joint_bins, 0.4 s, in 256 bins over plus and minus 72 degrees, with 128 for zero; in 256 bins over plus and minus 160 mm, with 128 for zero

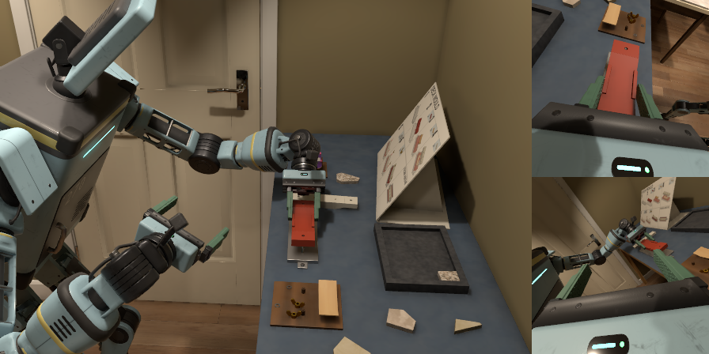R joints 43 49 3 119 -59 61 -25, 455 -221 1088, 27 96 -7, 90 -28 -34, 110. L joints 76 16 -24 67 -99 85 -63, 636 102 909, 8 -82 -56, -100 -9 0, 56. Torso joints 405. Base. Camera 721 -1081 1662, -13 87 -48, 99 15 0

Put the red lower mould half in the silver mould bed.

128 128 128 128 128 128 128 255 129 128 128 125 128 128 127 115 128 128 128 128
